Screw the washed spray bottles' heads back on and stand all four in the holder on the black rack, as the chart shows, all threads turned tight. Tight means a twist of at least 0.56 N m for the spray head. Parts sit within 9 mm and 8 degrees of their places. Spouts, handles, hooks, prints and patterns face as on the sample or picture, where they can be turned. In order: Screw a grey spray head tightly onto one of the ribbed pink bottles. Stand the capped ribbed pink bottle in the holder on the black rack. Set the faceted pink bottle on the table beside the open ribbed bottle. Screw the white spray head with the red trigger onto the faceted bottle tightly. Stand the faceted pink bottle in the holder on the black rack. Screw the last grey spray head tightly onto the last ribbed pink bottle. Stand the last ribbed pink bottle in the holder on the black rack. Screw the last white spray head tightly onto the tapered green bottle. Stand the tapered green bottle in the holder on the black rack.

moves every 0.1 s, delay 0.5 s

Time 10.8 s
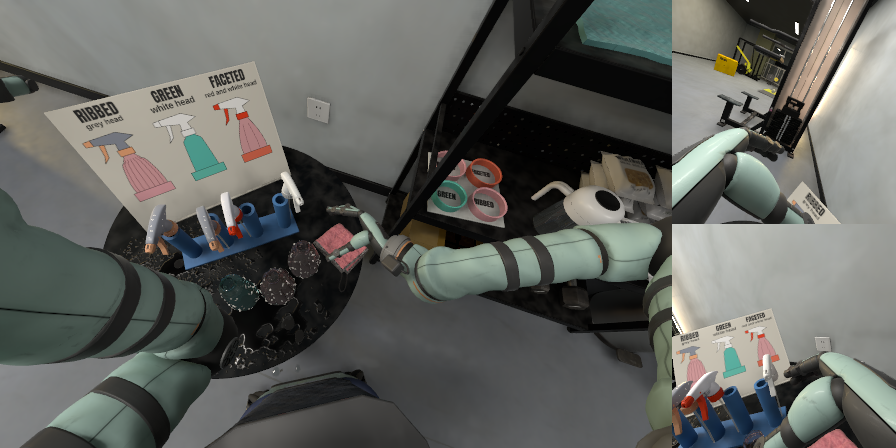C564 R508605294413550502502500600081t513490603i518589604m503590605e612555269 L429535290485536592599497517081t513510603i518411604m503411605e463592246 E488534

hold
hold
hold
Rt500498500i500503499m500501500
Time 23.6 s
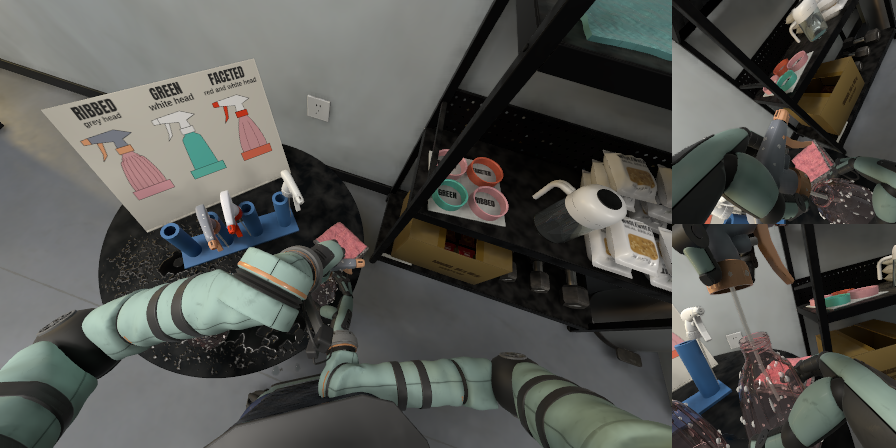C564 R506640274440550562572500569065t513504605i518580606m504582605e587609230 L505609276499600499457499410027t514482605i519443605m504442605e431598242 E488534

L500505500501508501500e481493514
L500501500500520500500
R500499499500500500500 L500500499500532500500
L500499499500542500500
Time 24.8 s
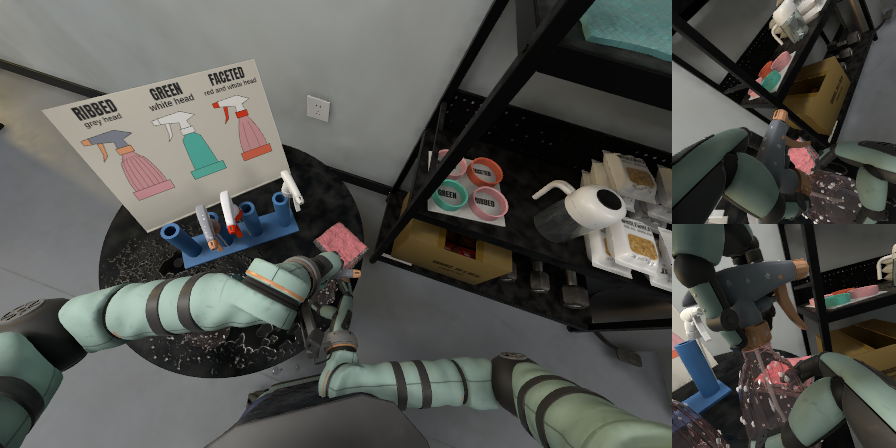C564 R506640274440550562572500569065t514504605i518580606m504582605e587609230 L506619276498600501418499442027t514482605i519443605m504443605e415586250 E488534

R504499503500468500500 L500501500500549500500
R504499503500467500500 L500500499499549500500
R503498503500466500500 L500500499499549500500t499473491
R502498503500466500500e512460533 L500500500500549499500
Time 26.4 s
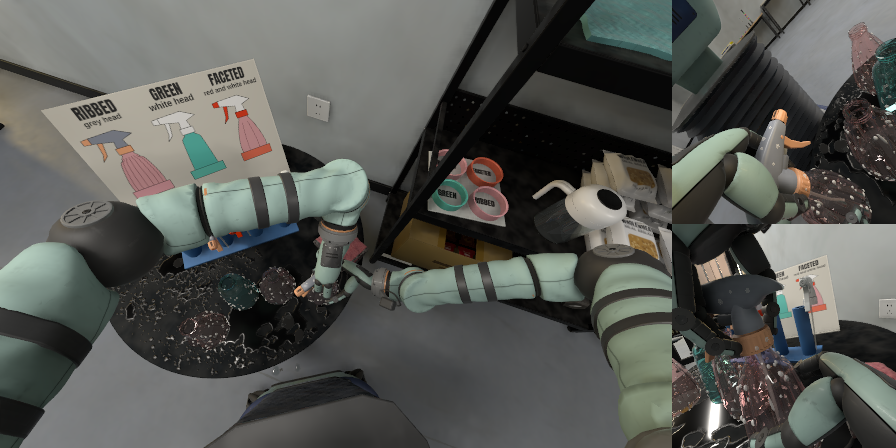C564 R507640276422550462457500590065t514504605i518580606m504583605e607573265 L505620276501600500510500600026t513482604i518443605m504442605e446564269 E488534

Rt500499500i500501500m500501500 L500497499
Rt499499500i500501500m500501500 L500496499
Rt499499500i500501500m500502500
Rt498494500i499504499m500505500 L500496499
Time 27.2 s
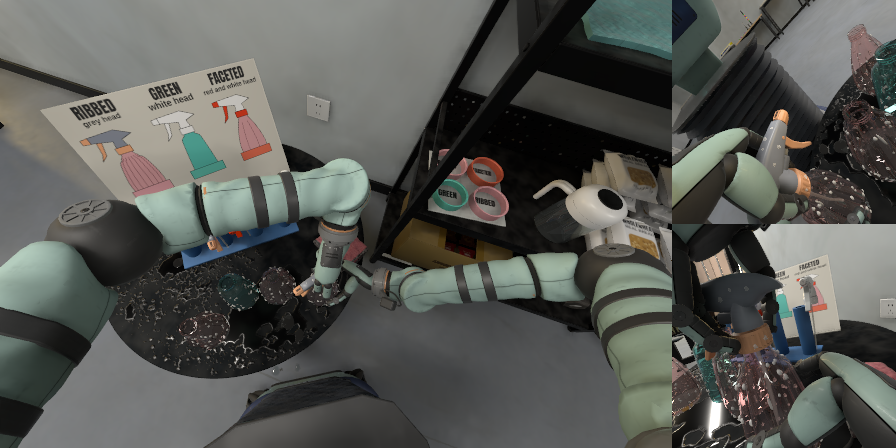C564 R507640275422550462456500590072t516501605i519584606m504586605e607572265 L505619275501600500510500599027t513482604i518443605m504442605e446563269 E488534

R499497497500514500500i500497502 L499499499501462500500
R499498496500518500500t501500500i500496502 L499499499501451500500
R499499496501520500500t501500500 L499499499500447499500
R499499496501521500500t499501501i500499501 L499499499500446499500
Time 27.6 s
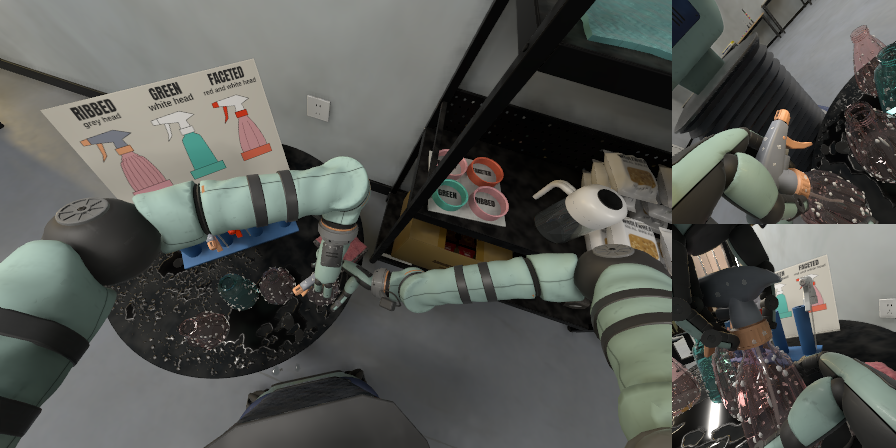C564 R507640275421550465459500591081t513484601i518597599m504597601e607573264 L505618275501600500503500600026t512482604i518443605m504442605e444563269 E488534

R499499496500521500500t499501500 L500498499500446499500e462514481
R498499496500521500500 L500498499500445499500
R498499497500520500500 L499499499500445500500e474511482
R499498497500520500500 L500499499500446500500
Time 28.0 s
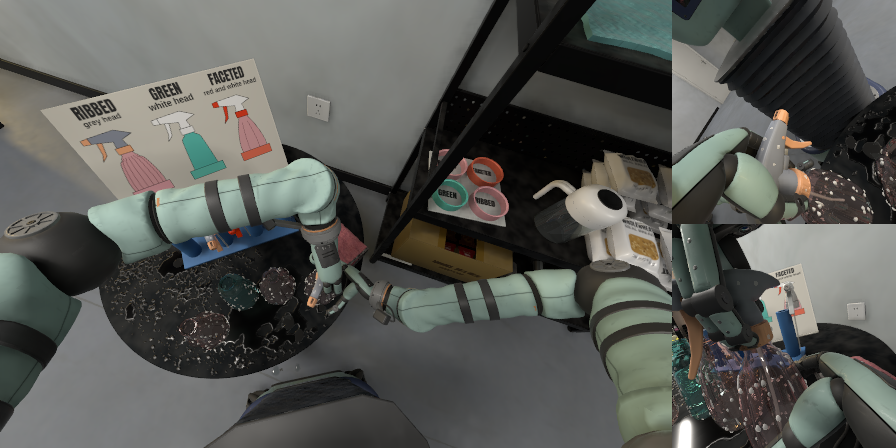C564 R507640275414550486483500599081t514484601i518594601m504595602e608578259 L506618275500600501439499579026t513482604i518443605m504442605e428569265 E488534

R499498497500521500500t500499500 L501498499500446499500e495523482
R498499496501521500500 L500498499501446499500
R497499496501520500500 L500498499501446500500
R497499497500520500500e478524478 L501498499501445500500
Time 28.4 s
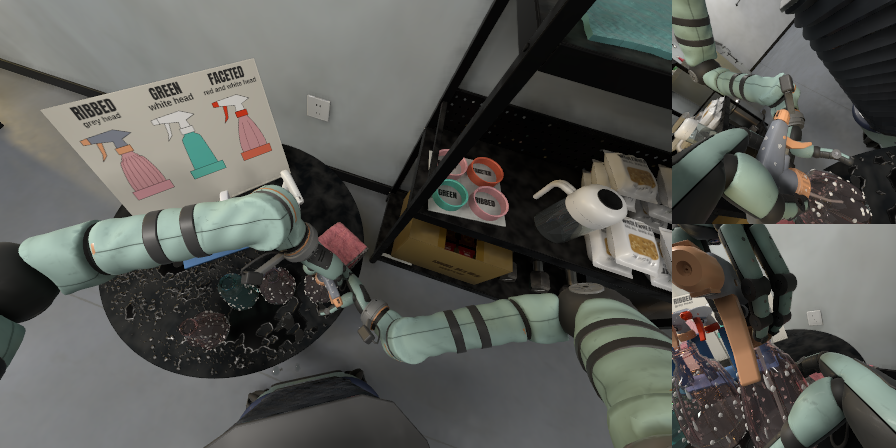C564 R507640274414550513515500599081t513486601i518594602m504595602e606588252 L505618276499600501400499508026t513482604i518443605m504442605e413573258 E488534

R498499498500521500500 L501498500501445500500
R498498498500520500500 L500498500501447501500
R498498498500516500500 L500498499501456501500
R498499498501512500500t500504502i500495503m500498502 L500498499502469501500
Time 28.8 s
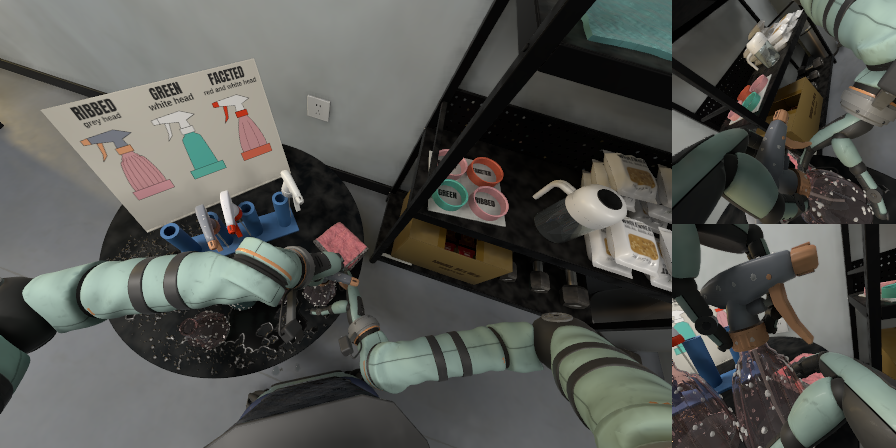C564 R506640274423550539545500589081t513485601i518594602m504595602e599599241 L506618275499600500426499433026t513482604i518443605m504442605e416584251 E488534

Rt500509504i500490504m500492503 L500501499501484502500
R499499500500502500500t500512503i500487503m500488502 L500503499
Rt500512502i500490501m500488501 L500501499501499501500
Ri500490500m500489500 L500499499
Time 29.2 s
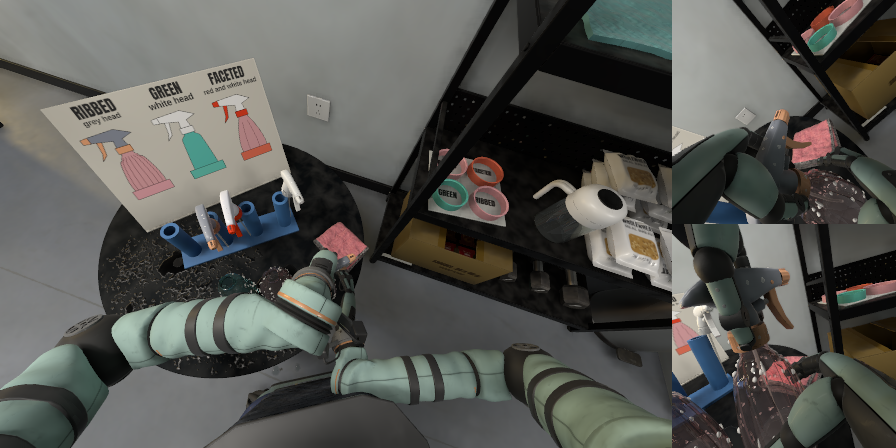C564 R506640274437550559568500573081t513485601i518594602m504595602e589608231 L506618276500600499494499400026t513482604i518443605m504442605e435601239 E488534

R500498499t500503500i500502500m500501500
Rt500510501i500495501m500497500
Rt500522501i500488501m500493500 Lt504473491
R500498499500499500500t501529499i499480500m500488500 L500499500500502500500
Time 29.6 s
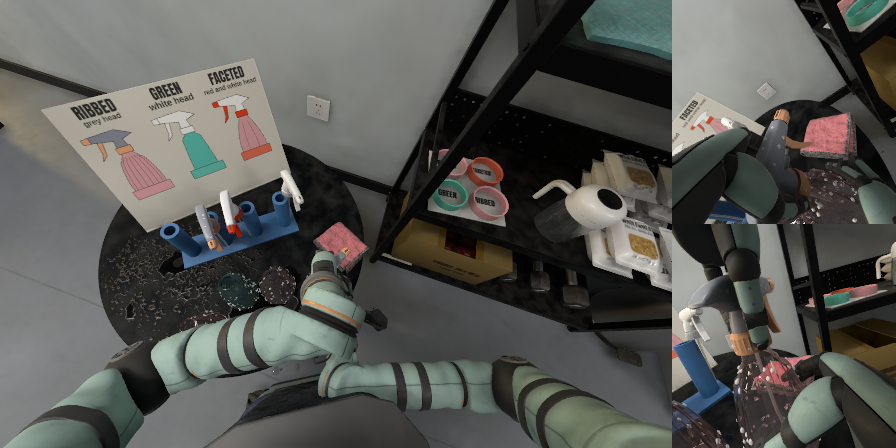C564 R506640274440550563573500569074t513496604i518581605m504584605e586609228 L506619276499600500508500400026t513482604i518443605m504442605e441604235 E488534

R501499500500495500500 L500499499500511500500
R501499500500491499500t501528498i499481500m500488500 L499499499500523500500
R501499501500486500500 L500499500500538500500
R501498501500481500500 L500500499500550500500
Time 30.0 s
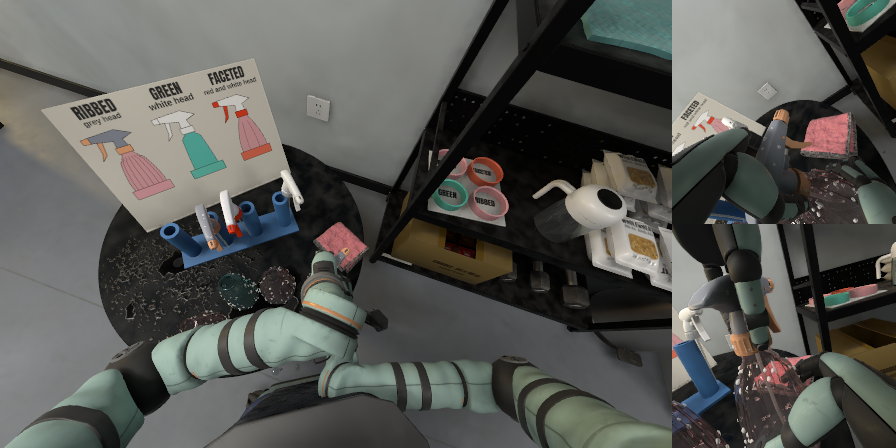C564 R506640274440550563572500569069t513500605i518579606m504583605e586609228 L506619276499600500508500400026t513482604i518443605m504442605e441604235 E488534

R502498502500480500500e522476533 L499500499499554500500
R502499502500480500500 L499500499499555499500t500473491
R502499502500479500500 L499500499499555499500
R502498502500479500500 L499500499500555499500
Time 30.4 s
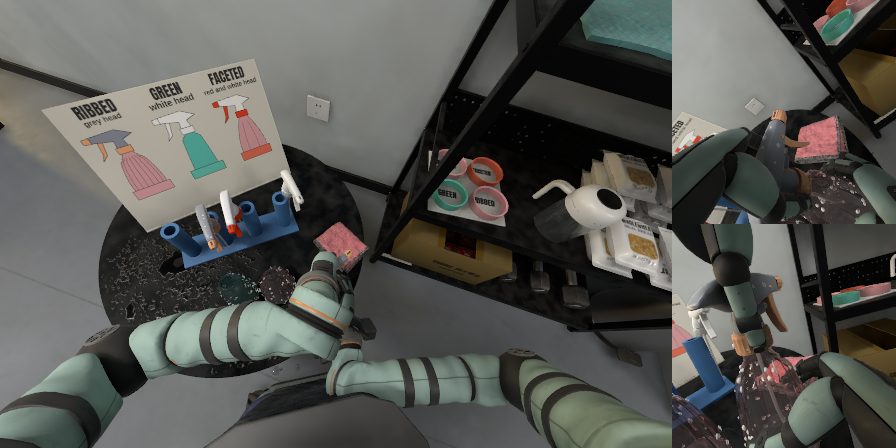C564 R506640274432550554562500578065t513502605i517578606m503581605e592606234 L506619276498600500474500404026t516482605i518443605m504443605e429596245 E488534

R502498503500479500500 L499499501500555499500
R502498503500479500500 L499499501500554499500t498473491
R501498502500479501500 L499499501500554499500e522490515
R501498501499479500500 L500499500500555500500
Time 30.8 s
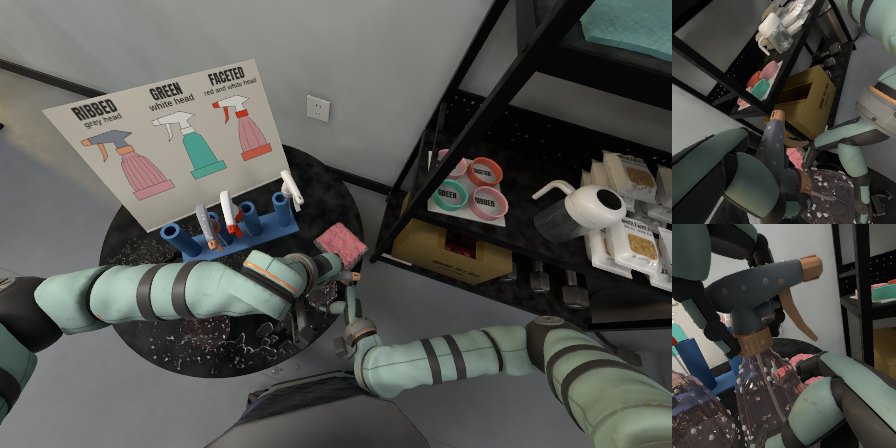C564 R506640274419550531536499593064t513502605i518577606m504581605e601595246 L506620275498600501411499454026t516482605i518443605m504444605e413578255 E488534

R501498501499479500500 L500499500500555500500
R501498502500479500500 L500500500500555500500
R500498502500479500500 L500500500500555500500
R499498501500479500500t499520499i500486500m500492500e498489511 L499499500500554500500
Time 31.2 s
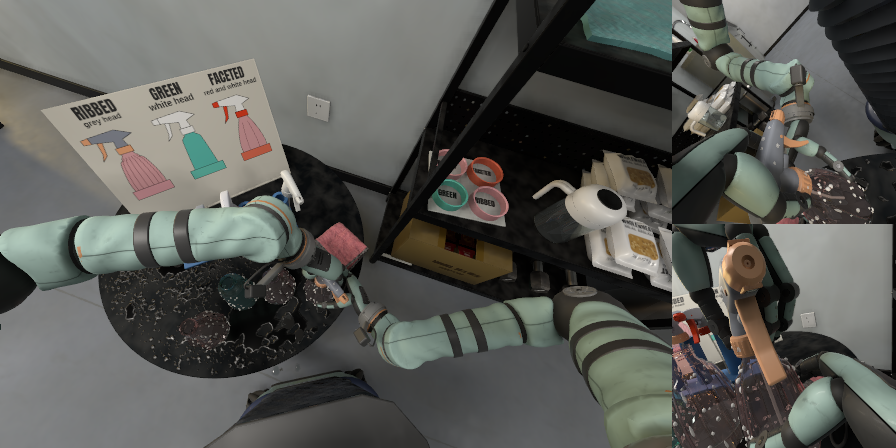C564 R506640275413550505505499600064t513502605i517578606m504581605e606585255 L505620275500600501406499534026t516482605i518443605m504443605e416567262 E488534

R499498500500483500500t500507500i500495500m500497500 L499499500501544500500
R499499500500488500500t500499500i500501500m500501500 L500499500501531500500t498473491
R499499500501494500500i500501500m500501500 L500498499501517500500
Rt499498500i500501500m500501500 L499498499
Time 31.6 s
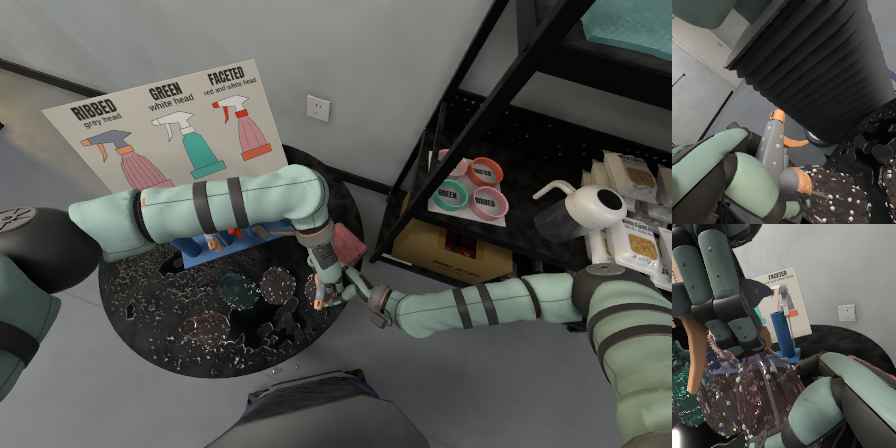C564 R507640275416550478474500597065t514502605i517578606m503581605e608576261 L505620275501600500462500592026t516482605i518443605m504443605e434564268 E488534

Rt499499500i500501500m500502500 L499497499
Rt499495499i500505500m500505500 L500496500500501500500
Rt498487497i500511497m500511498 L500496500
Rt499487496i500512496 L499496499501498500500
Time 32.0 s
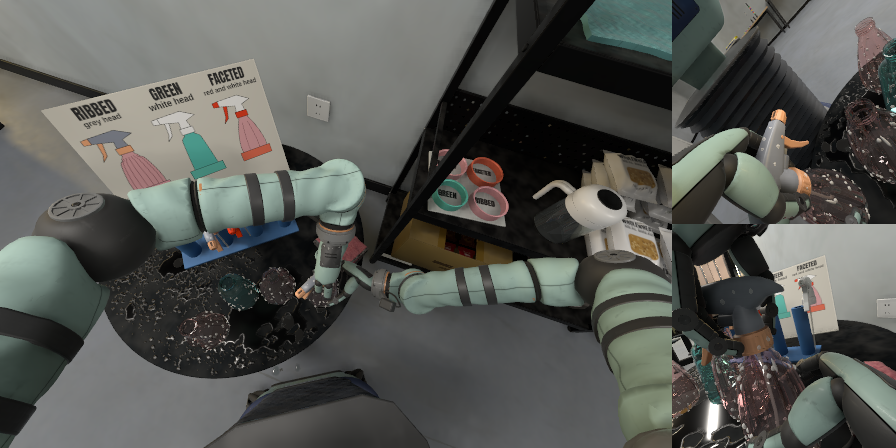C564 R507640275422550463457500590070t515500605i517581605m503583605e607574264 L505620275501600500509500600026t514482605i518443605m504443605e445561270 E488534

R499497498500504500500i500507497m500505498 L499497498501488500500
R499497497500509500500 L500498498500477500500
R499498497500514500500 L500498499500463500500
R498498496500518500500 L499498499500451500500
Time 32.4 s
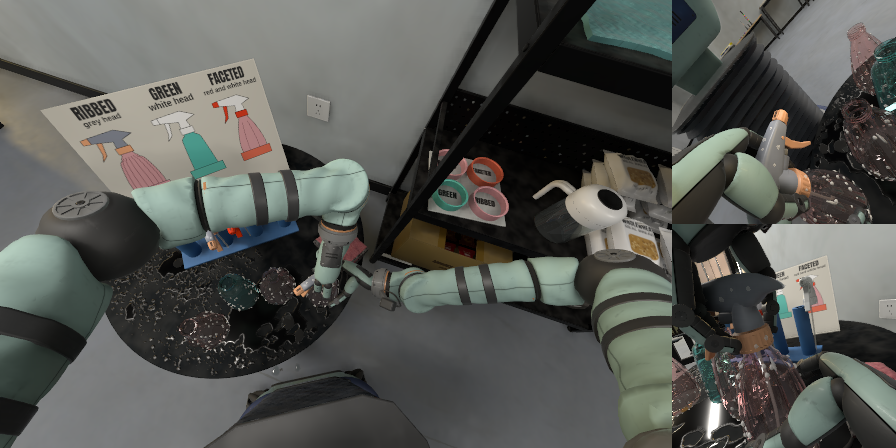C564 R507640275422550463457499590081t514494604i517587605m503589605e607574264 L505619275501600499511500599026t512482604i518443605m504442605e446561270 E488534

R499499496500520500500 L499499499500446500500
R500499496500521500500 L500499499500446499500
R499499496500521500500 L500498499500446499500e461504486
R498499496500521499500 L499498499500445499500t503474492m501512496
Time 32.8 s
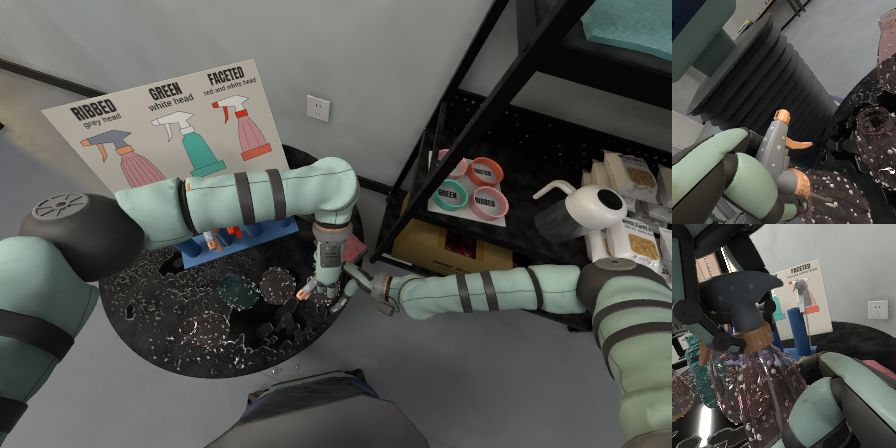C564 R507640275417550473469500595081t513485601i517594602m503594603e609576260 L505619275501600501476499597026t511482604i518444605m504442605e437563269 E488534

R499499496500520499500e489522486 L499499499500446499500
R499499497500520500500 L500499498500446500500e484512487
R498498497501521500500 L501499498500446500500t504473491
R498498497501521500500 L501498499501446499500
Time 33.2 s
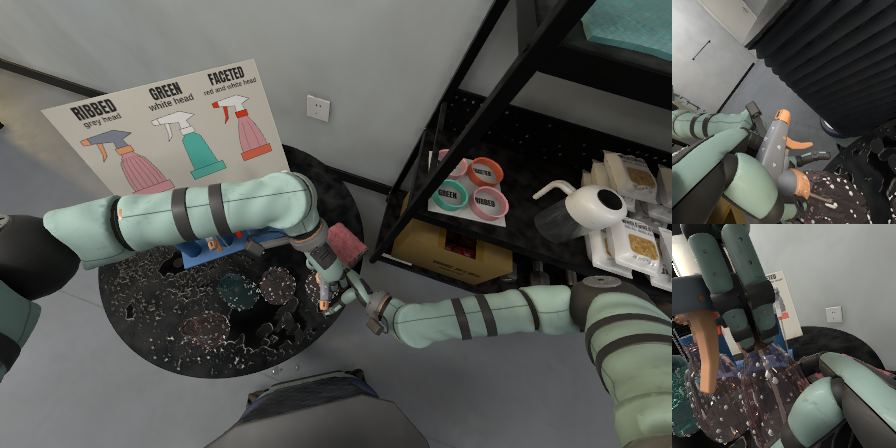C564 R507640275413549496495500600081t513485601i517594602m503594603e609581256 L506619275500600501418499557026t511482604i519444605m504442605e423566265 E488534

R498499497500520500500 L500497500501445499500
R498499497500520500500 L500498500501445500500
R497498498501521500500 L501498500502445501500
R497498498501520500500 L501498500502447501500
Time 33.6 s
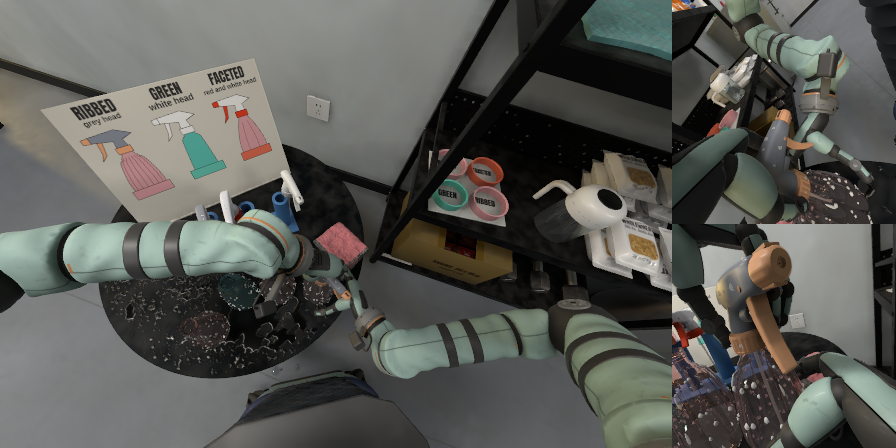C564 R506640274418550526530500595081t513485601i517594602m503594603e603594246 L506619275498600500405498468027t511482605i519444605m505442606e411570258 E488534

R498499498500516500500 L500497500501457500500
R499499498500512500500t500502501i500497502m500498501 L500498499501469501500t504473491m499511496
R499499499t500507504i500491504m500492503 L500501499501483501500
Rt500511504i500486504m500489503 L501502498
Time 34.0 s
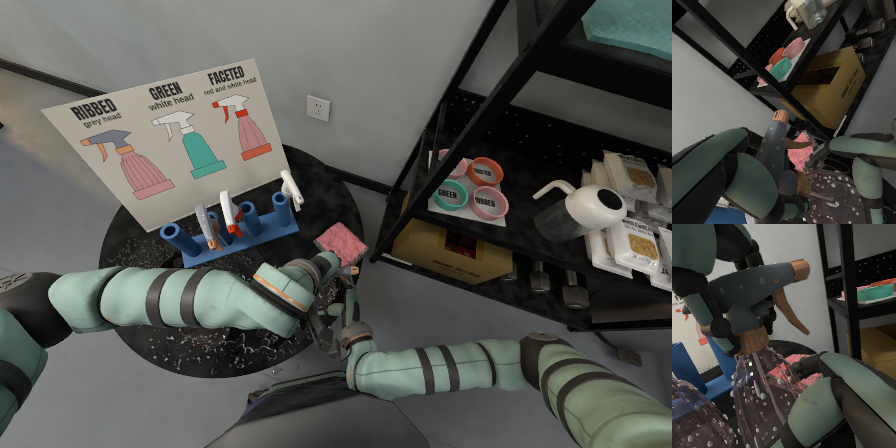C564 R506640274430550550558500581081t513485601i517594602m503594603e594605234 L506619276499600499460499408027t512482605i519444605m505442605e423586252 E488534

R499499499500500500500t500511503i500487502m500489502 L500501499
Rt500510501i500490500m500489500 L500500499501500501500
R500498499t500510500i500502500m500501500
Rt500504502i500498501m501500500
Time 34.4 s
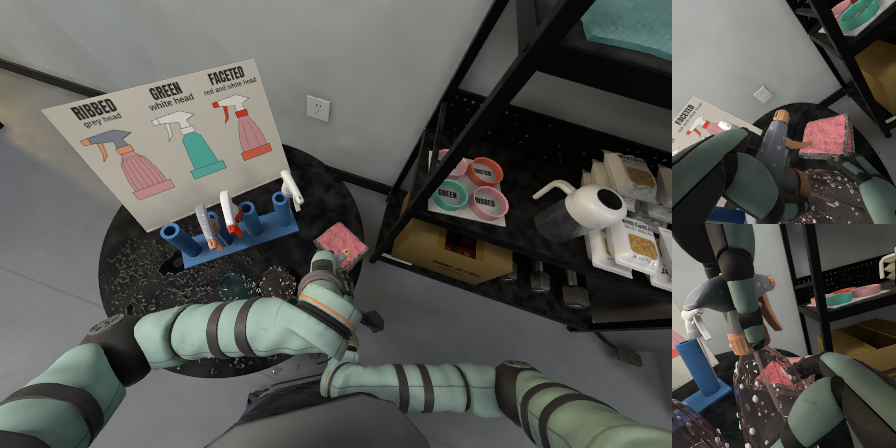C564 R506640274440550562572500570081t513486601i517593603m503593603e587609226 L506619276500600499506499400027t513482605i519444605m504443605e436598243 E488534

Rt500513503i500488501m501495500 L499499500t504468488i498520492m501512495
Rt501525502i500476501m500487500 Lt504462484i498524490m501514494
R500498500500499500500t502539497i499470498m500483499 L500499499500502500500t504461483i499524489
R500498500500493500500t502539497 L500499499500509500500i498525489
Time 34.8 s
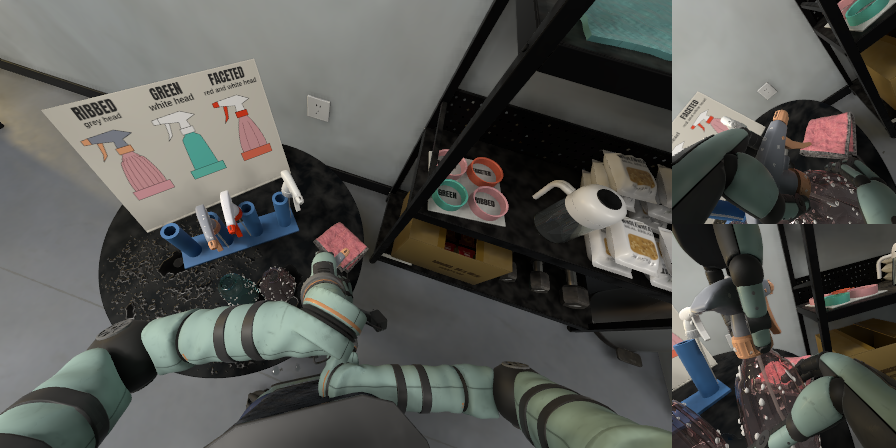C564 R506640274440550562572500569073t513497604i517582605m503583605e587610226 L506620276499600500508500400026t513482605i518444605m504443605e438599242 E488534

R501499501501486500500t502537496i499471498m500485499e519486526 L500499499500519500500t504461482i496525488
R502498502501477500500m500485499 L500499499500530500500i499524489
R503498503500470500500t502536496 L500499499500539500500i501523490
R503499503499467500500 L499499499500544500500
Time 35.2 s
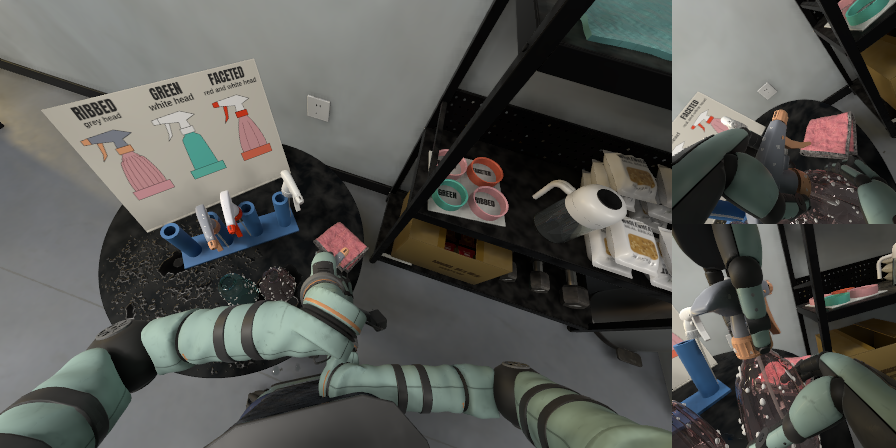C564 R506640274440550562572500570066t513502606i518579606m503581606e587609226 L506620276499600500507500400026t514482605i521445605m505443605e437599242 E488534

R504499503499467500500 L499499499500545500500t499461483e466463516
R503498504500467500500 L499500500500544500500
R503498504500467500500 L499500500500544500500
R502498504499467500500 L499500499500544500500t498461483i502524490
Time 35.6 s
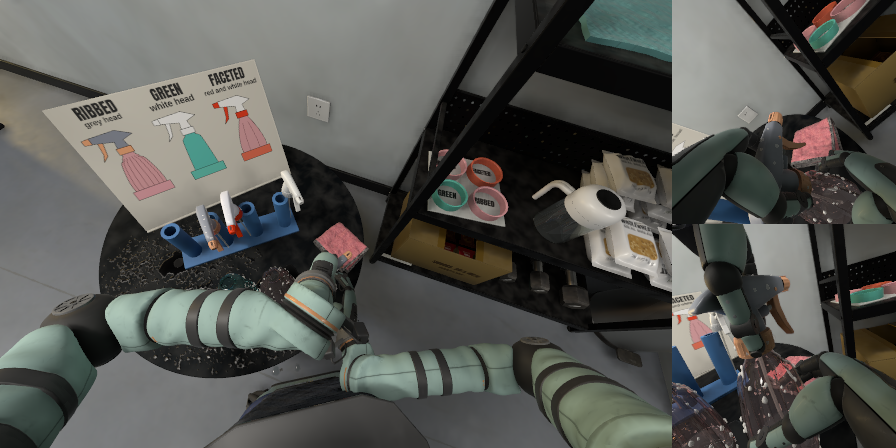C564 R506640275423550540546499589063t513503606i517578606m503580606e598600240 L506620276499600500466500406025t518482605i514444605m504445605e424587252 E488534

R501497504499467500500 L499499500501542499500
R502498503499473499500e501482515 L499499500501535499500t495461482m500511495
R502499502499480499500 L500499500501526499500
R501499501499488499500 L500499499501515500500t488461482i496524489m500508496
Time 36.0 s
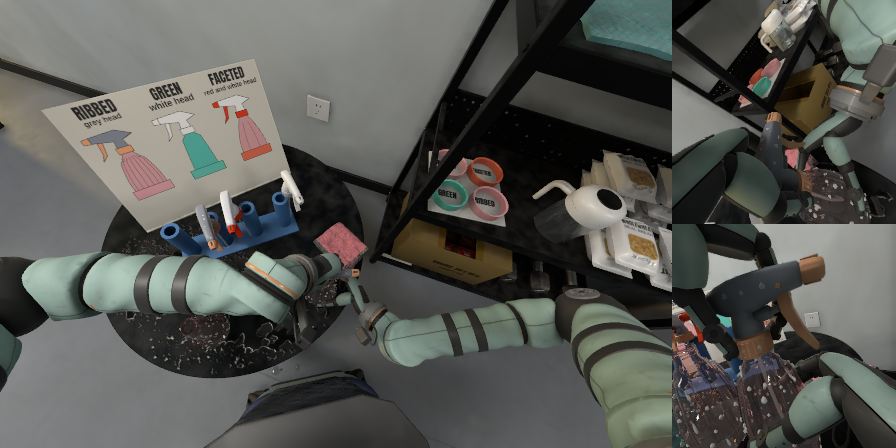C564 R506640275413549499498499600063t513503606i517577606m503580606e607583255 L506620275499600500414499448025t518482605i515444605m504445605e413572258 E488534

Rt496537496m501489501
Rt493537496m501490501 Lt485461483
L499499498502505500500
Rt492537496 Lt484462482i502524490
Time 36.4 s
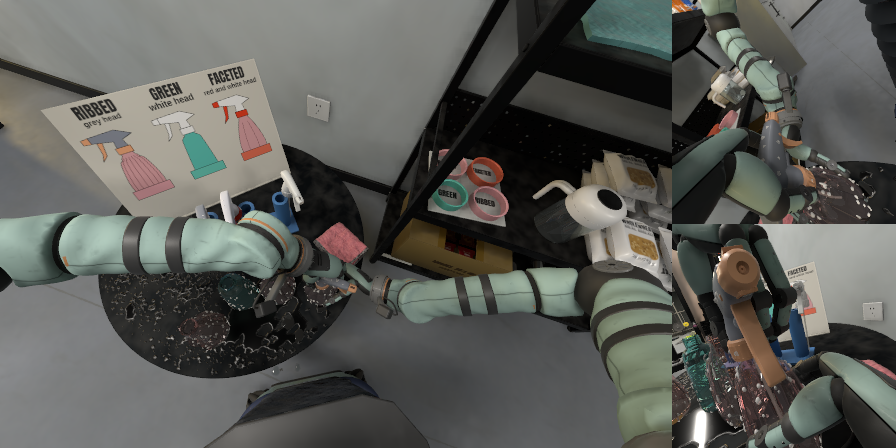C564 R507640275419549467461498592063t518503606i517577606m502578605e609576261 L506620276500600500400500495023t526482604i520445605m504448604e412562263 E488534

hold
Rt491537495m501488500 L499500498502504501500t489467487i502519493m501507497
L499500498503499501500t495490498i502507498m501503499
L499500498503493501500t501501500i501500500m501500500
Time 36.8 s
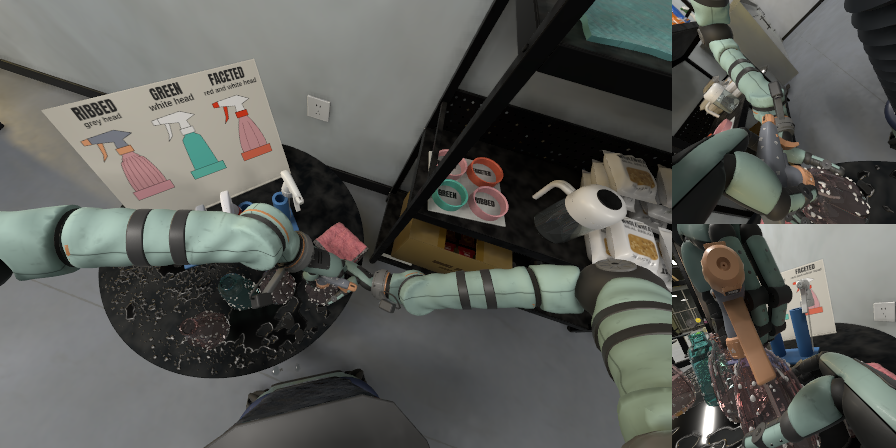C564 R507641276420550466460498591063t519502606i518577606m503579605e609576261 L506620276501600499400501497023t525481604i515444605m504447604e412561263 E488534

Rt491536495 L499500498502486501500t500502500i501499500m500499500
L499500498502480501500t500502500i500499500m500498500
L499500499502477501500t499502500i500499500m500498500
L499500499501476501500t498505500i500495500m500494500
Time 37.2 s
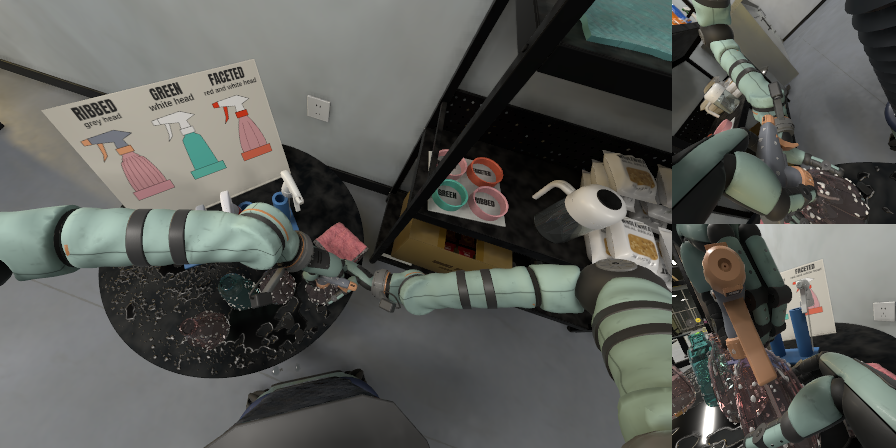C564 R507640276420550466460498591063t517503606i518577606m503579605e609576261 L506620276501600499400501494024t525481604i513443604m503447604e412562263 E488534

Rt496534496i499473498m501485500 L499500499501480500500t493509500i501488500m500487500
L500498500501485500500t491510500i502483500m501482500
L500489500t491507500i503487500
L500479499500498500500t494503500i502497500m500495500
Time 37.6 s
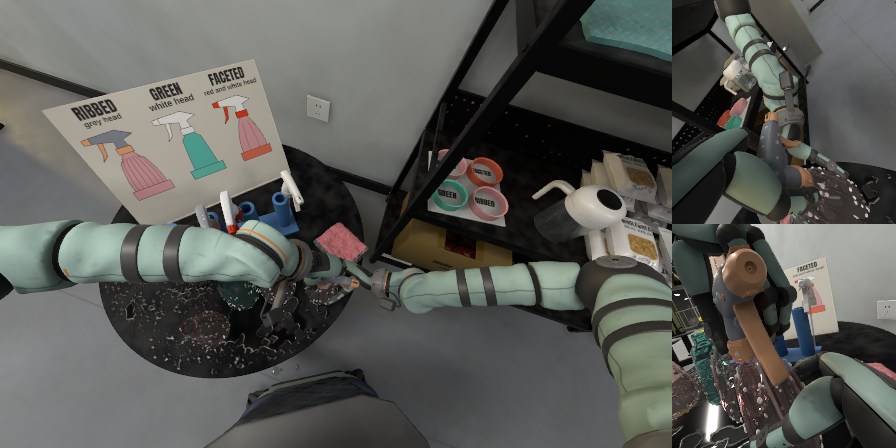C564 R507640276421550463457499590062t512504606i518578606m504580605e608575262 L506620276500600500406500465030t525484604i514440605m503443604e411566260 E488534

L500468499t496501500i501503500m500501500
Rt499535496m499486499 L499459498
L495458496502503500500
R500498499 L488462494503507500500
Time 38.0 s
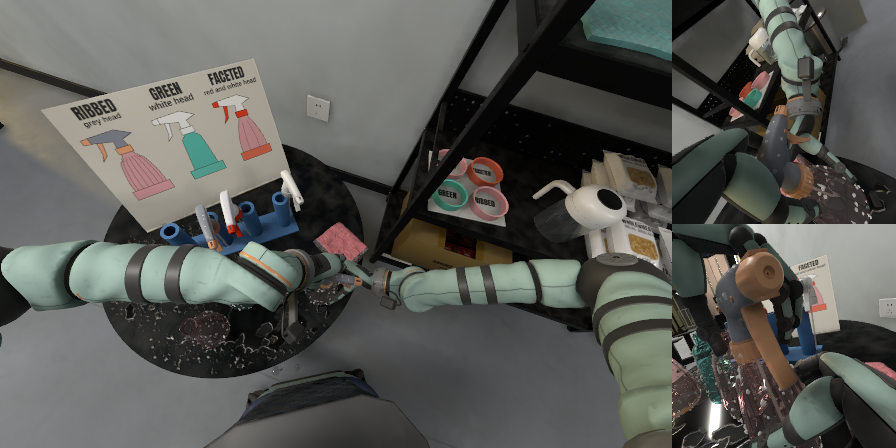C564 R507640276422550462457500590063t511503606i519577606m505580606e608574263 L506619276500600501416500445056t517493604i516424605m504426605e412570259 E488534

R503491500 L475475488505514500500
R508484502501501500500t501535496 L464487483508521499500
R516478505501504500500 L457494479509525499500
R524475507500507500500t506535496m500485499 L454497478510526499500
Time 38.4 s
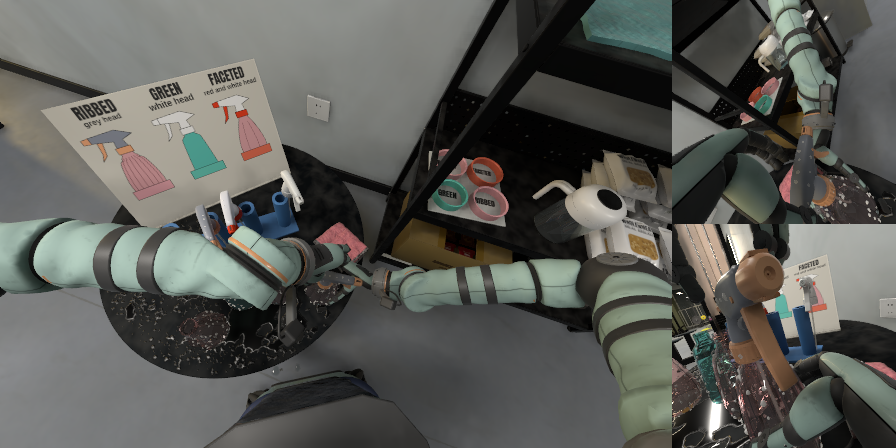C564 R507640276422550462457500590063t511503606i519577606m504580606e608574263 L505603275500600502416501446055t513495604i517427605m504427605e411560263 E488534

R536477510500514500500 L453498478509527500500
R546480514500521500500t507535496 L453500478508527500500
R552481515500525501500 L454502479507526500500
R555482517500527501500 L454504480505526501500
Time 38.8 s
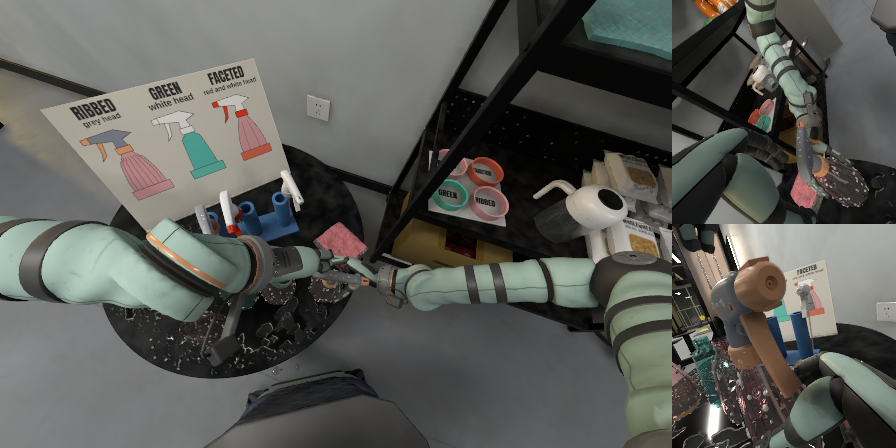C564 R512634277421550465459500591062t508503606i518577606m504580606e613569261 L490596269503599513404506473055t513495604i517427605m504427605e394552253 E488534

R556483517500528500500 L454505480504526502500
R556482517500528500500 L454506480504525502500
R556482518500528500500 L457505481503524502500
R556482518500528500500 L461505483503522502500
